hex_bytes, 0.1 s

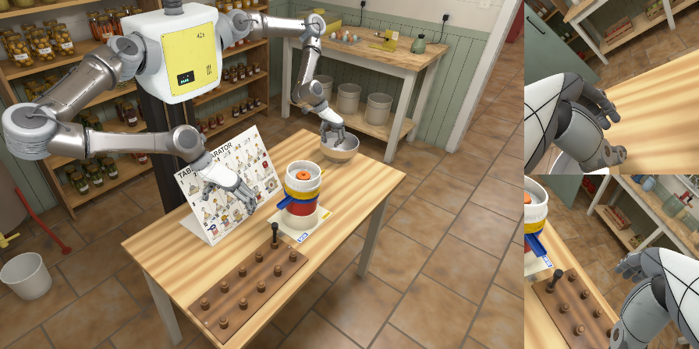R -104 689 727, 0 100 0, 95 0 -32, 104, tips 8 -21 127, 25 124 128, 7 125 128, -11 126 124. L 284 803 1216, 1 100 0, -91 0 42, 32, tips 15 -26 134, 26 -75 135, 7 -74 135, -11 -43 71. Base. Camera 971, -1 63 78, 100 1 0

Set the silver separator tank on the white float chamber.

8008008008008008000008008008008008008008008008008008008006ED7F2873800800800B1A800800800800800800800800800800800800800800800
